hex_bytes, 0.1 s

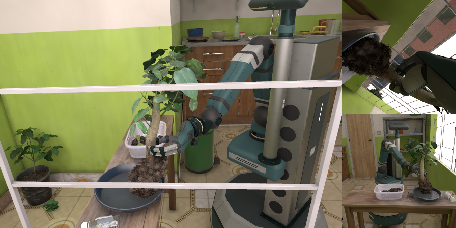R -73 358 624, -100 6 -8, 8 0 -100, 22, tips 16 29 124, 24 65 125, 6 65 126. Camera 509, -2 38 93, 100 4 0

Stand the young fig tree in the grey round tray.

80E7F57EE800800800EDF800800800800800800800800800
